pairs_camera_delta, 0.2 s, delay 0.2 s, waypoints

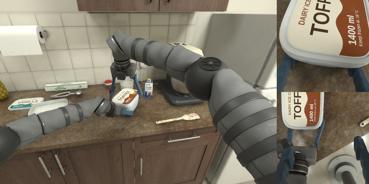R -57 5 687, 5 73 68, 98 9 -17, 124. L -100 116 849, 29 23 93, 92 19 -33, 105. Camera 543, 0 -87 -49

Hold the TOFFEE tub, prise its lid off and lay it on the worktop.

R: position x=-2 y=+11 z=+10 rotation rx=-0.3 ry=-0.7 rz=-0.1 | L: position x=+7 y=+3 z=-6 rotation rx=+0.0 ry=-3.1 rz=-1.7 grip=-17
